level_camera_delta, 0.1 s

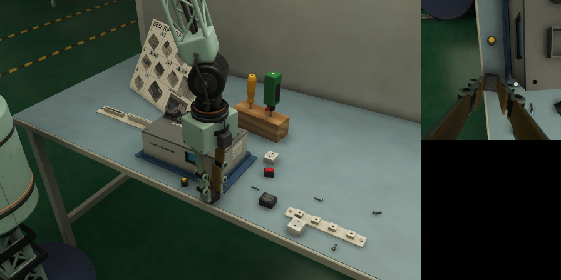R -13 719 818, 0 100 0, 72 0 70, 32. Base. Camera 759, -1 56 83, 100 2 0

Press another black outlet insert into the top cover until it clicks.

R499470501500498500468 B500500500
